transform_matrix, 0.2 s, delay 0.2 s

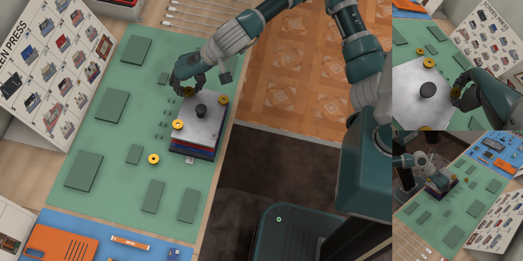R 525 -152 88, -1 0 -100, 96 29 -1, 20, tips 13 29 124, 24 64 125, 6 63 124, -10 40 63, -21 39 57. Base. Camera 351 498 1051, 11 -48 -87, -97 -26 2
matrix: -0.287 0.958 -0.009 0.525 0.958 0.287 -0.001 -0.152 0.001 -0.009 -1.000 0.088; gripper: 0.020; thumb: 0.013 0.029 0.124; index: 0.024 0.064 0.125; middle: 0.006 0.063 0.124; ring: -0.010 0.040 0.063; little: -0.021 0.039 0.057
base: 0.000 0.000 0.000

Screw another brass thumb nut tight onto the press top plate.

matrix: 0.514 0.857 -0.010 0.526 0.857 -0.515 -0.008 -0.152 -0.012 -0.005 -1.000 0.088; gripper: 0.004; thumb: 0.020 0.063 0.109; index: 0.021 0.045 0.118; middle: 0.005 0.049 0.118; ring: -0.010 0.041 0.059; little: -0.020 0.040 0.054
